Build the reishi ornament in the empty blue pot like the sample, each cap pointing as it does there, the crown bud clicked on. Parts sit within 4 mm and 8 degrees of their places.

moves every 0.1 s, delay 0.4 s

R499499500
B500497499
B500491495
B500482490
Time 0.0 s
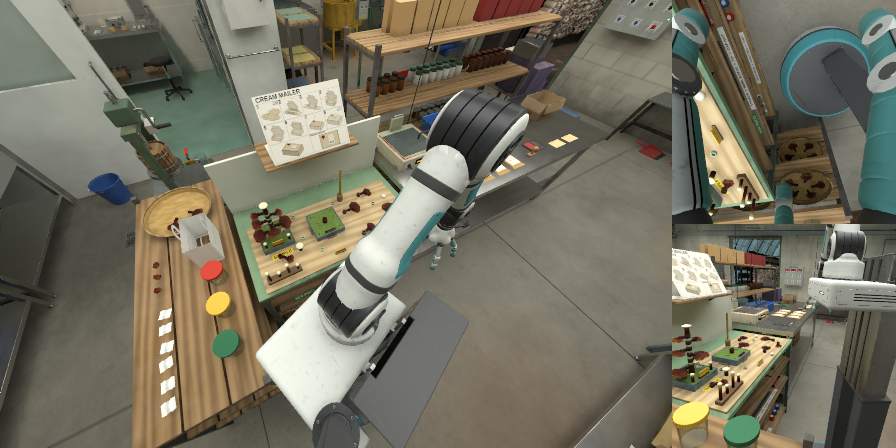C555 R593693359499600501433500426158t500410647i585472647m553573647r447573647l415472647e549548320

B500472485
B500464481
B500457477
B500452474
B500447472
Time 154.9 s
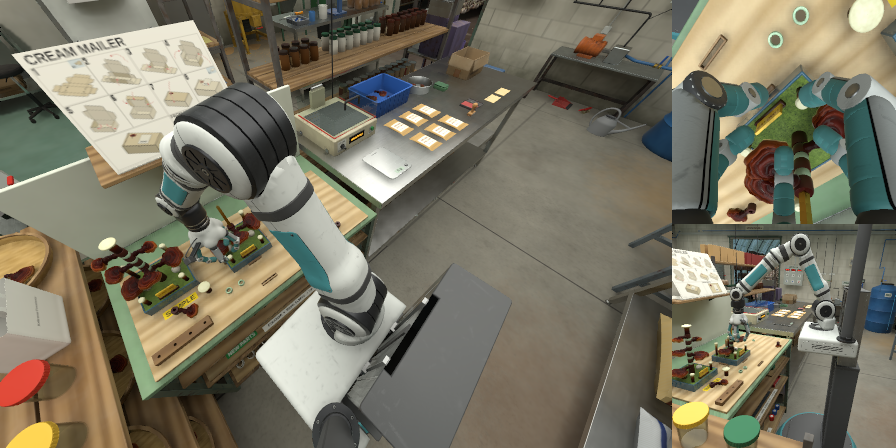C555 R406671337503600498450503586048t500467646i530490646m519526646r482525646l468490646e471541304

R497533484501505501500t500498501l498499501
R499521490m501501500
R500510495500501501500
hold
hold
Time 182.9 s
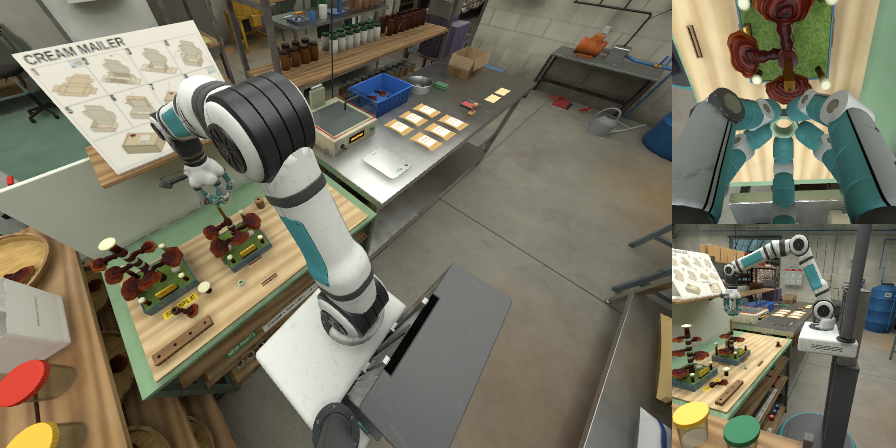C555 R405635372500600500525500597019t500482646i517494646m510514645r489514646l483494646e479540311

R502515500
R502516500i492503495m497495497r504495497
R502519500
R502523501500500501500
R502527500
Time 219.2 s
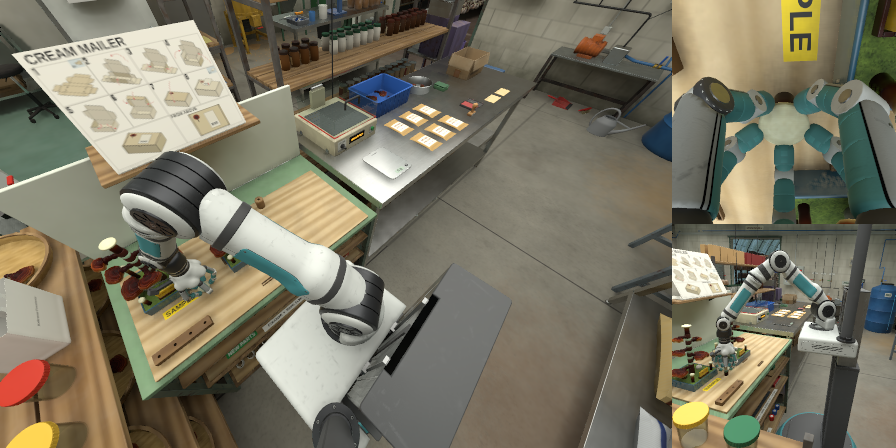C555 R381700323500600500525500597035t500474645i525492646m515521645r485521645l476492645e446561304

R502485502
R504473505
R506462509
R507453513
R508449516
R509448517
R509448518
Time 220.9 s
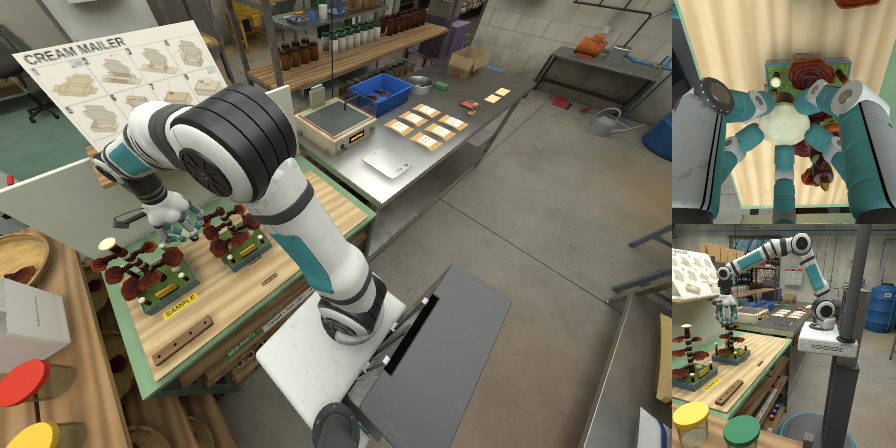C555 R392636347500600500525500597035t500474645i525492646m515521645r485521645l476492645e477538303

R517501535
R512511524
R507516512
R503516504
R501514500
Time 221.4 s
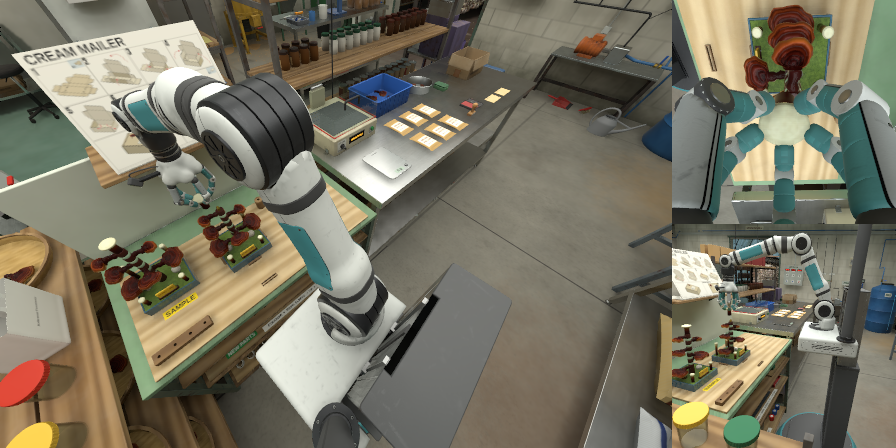C555 R401626367500600499525501597036t500474645i525492646m515521645r485521645l476492645e480538308

R501513499
R502511499
R502509499
R501504500
R501501500
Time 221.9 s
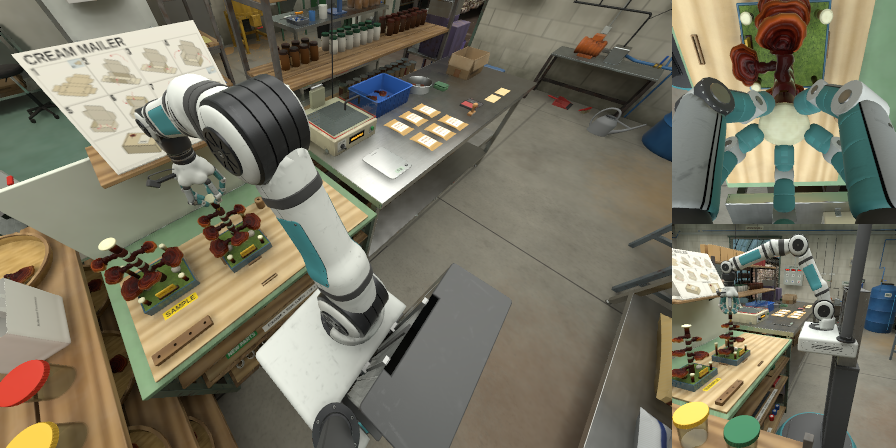C555 R402635371500600500525500597036t500474645i525492646m515521645r485521645l476492645e478540310

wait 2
R502503500t500520489i472508483m484478485r516476484l527510483
R502506500t500528482i462511471m478470474r522468472l537513471
R502509500t500528482m478469474r522467472
R501511500t500528482i462511471
Rm478469474
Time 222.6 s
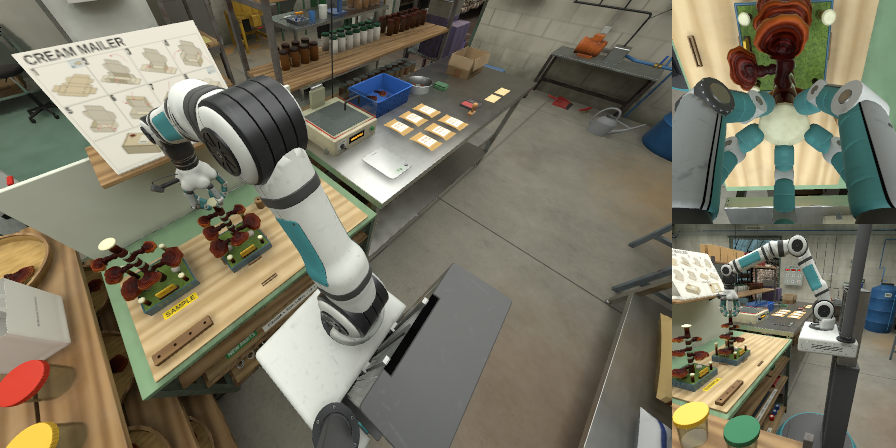C555 R402637370500600500525500597035t500474645i525492646m515521645r485521645l476492645e478540311

Ri463511472m477469473r523468472l537512472
hold
hold
R502506499t500515493i479506489m487482489r513481489l521507489
R502501499t500499500i499500500m500499500r500499500l501500500
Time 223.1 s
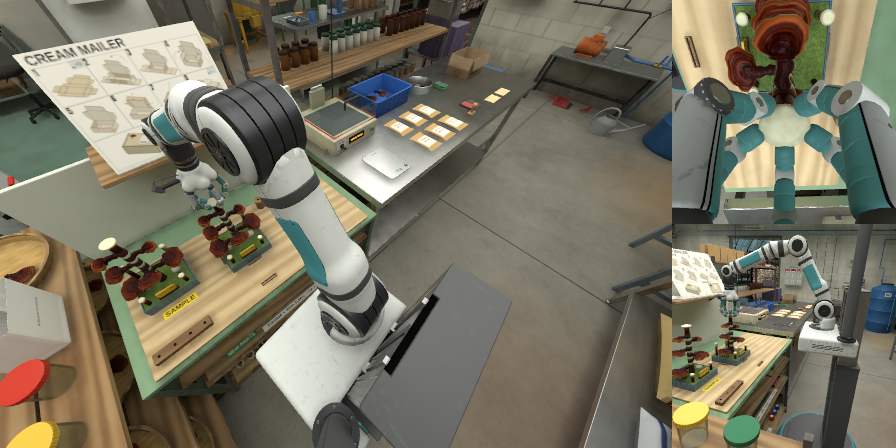C555 R402638371499600500525500597034t500476644i524493645m515521644r486521645l477492644e477540312

Ri500500501m500500501r499500500l499500500
Ri500500499m500500499
R502501499t500500499i500500499m500500499r500500499
Ri500500499m500500499l500500499
Rt500495500i504498500m502503500r498503500l496499500
Rt500488501i510496501m506508501r493508501l489496501
R501500500i511495501m508511501r492510501l488496501
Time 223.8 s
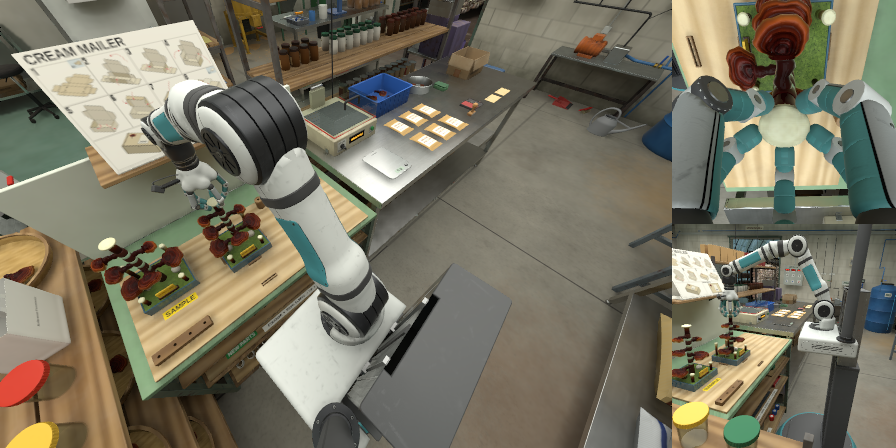C555 R402638370500600500525500597039t500473645i527493645m516522645r484523645l474492645e478540311

Rt500493501i507497501m505507501r495506501l492497501
R502498500t500498501m502503501l497499501
R502492500
R503486501t500497500i503499500m502502500r498502500l497499500
R510483505t500496500i504499500m502503500r498503500l496499500
R521483510r498503500
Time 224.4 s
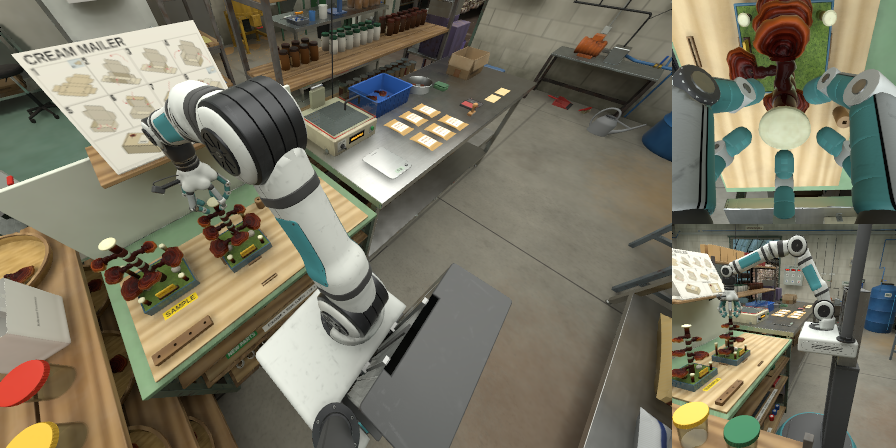C555 R402638370500600500525500597062t500462646i537488646m523532646r477532646l463488646e478540311

R535485516i502499500
R545489521
R550493524
R551495524
R548497523
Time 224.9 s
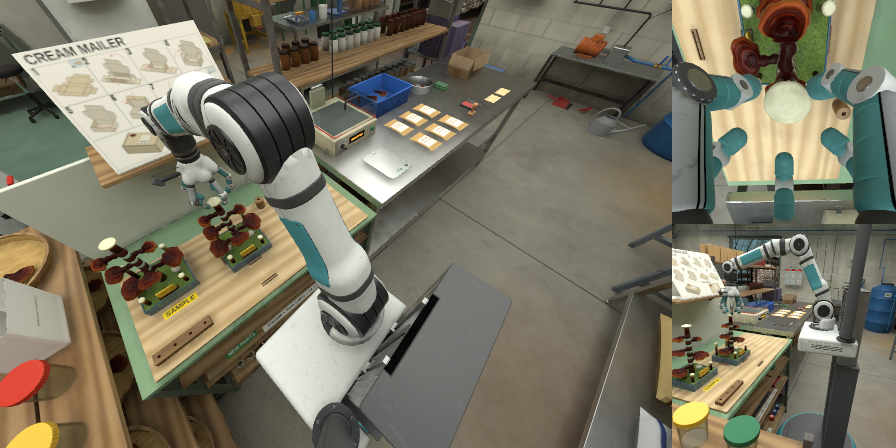C555 R408631373500600500525500597068t500458646i540487646m525534646r475534646l460487646e484538309

R542498520
R531499514
R519499508
R509499503
hold
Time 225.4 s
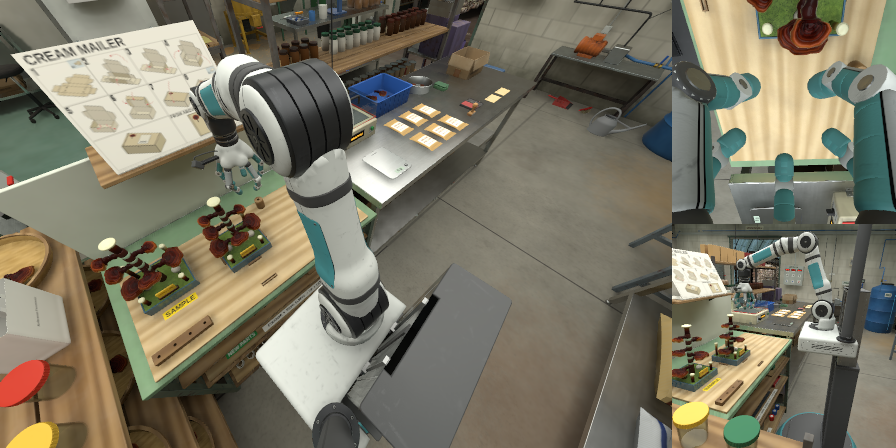C555 R433628385499600499525501597069t500458646i541487646m525535646r475535646l459487646e493535308

hold
hold
hold
hold
hold
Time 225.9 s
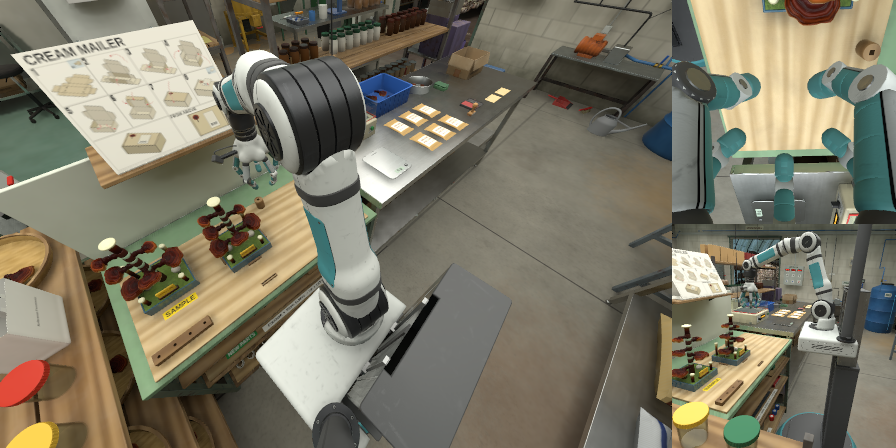C555 R440628389500600500525500597069t500458646i541487646m525535646r475535646l459487646e494534308

hold
hold
R502499500
hold
hold
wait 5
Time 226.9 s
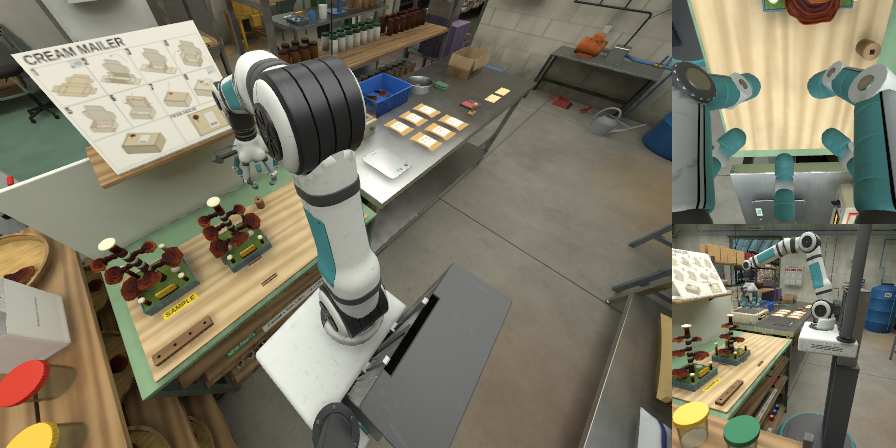C555 R440628389500600500525500597069t500458646i541487646m525535646r475535646l459487646e494534308

hold
hold
hold
hold
hold
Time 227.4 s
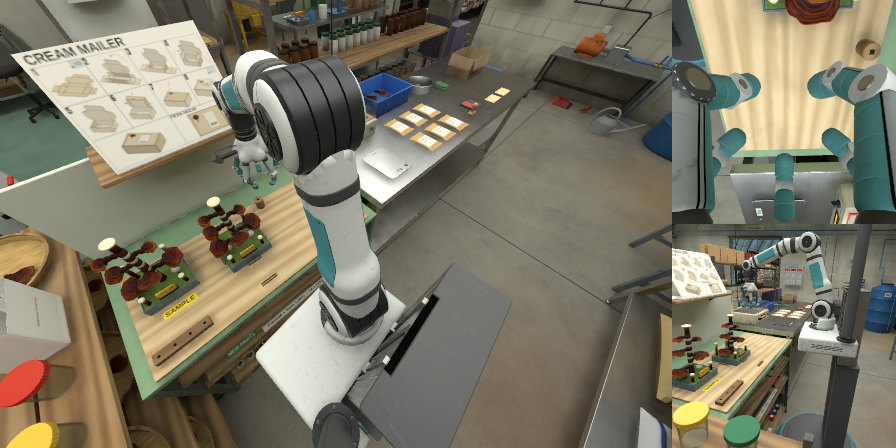C555 R440628389500600500525500597069t500458646i541487646m525535646r475535646l459487646e494534308

done
